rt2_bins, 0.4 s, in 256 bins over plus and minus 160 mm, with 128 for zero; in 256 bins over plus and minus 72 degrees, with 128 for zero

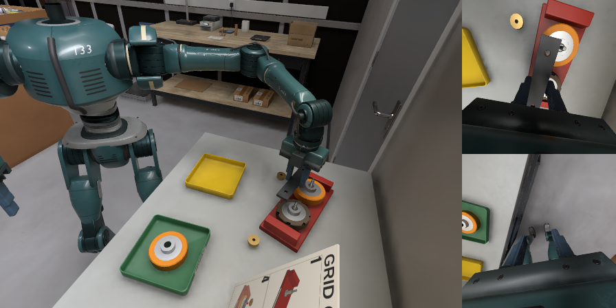R 453 -88 206, 0 -1 -100, 0 -100 1, 51. L 421 583 124, -1 1 -100, 79 61 0, 31. Base. Camera 837 263 583, -76 22 -61, 25 97 4

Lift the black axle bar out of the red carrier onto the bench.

0 128 128 128 128 128 128 138 98 78 112 128 128 127 255 128 128 128
